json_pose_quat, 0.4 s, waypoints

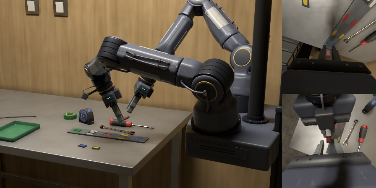R 485 -49 139, 42 24 -87, 50 -87 0, 34. L 518 -28 100, -37 -21 -90, 50 -87 0, 19. Camera -385 1531 665, 45 -86 -25, -89 -46 1
{"right": {"position": [0.485, -0.049, 0.139], "rotation": [0.064, -0.935, -0.250, -0.243], "gripper": 0.034}, "left": {"position": [0.518, -0.028, 0.100], "rotation": [0.056, 0.942, 0.254, -0.214], "gripper": 0.019}}

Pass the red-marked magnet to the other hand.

{"right": {"position": [0.496, -0.041, 0.116], "rotation": [0.068, -0.934, -0.249, -0.248]}, "left": {"gripper": 0.000}}
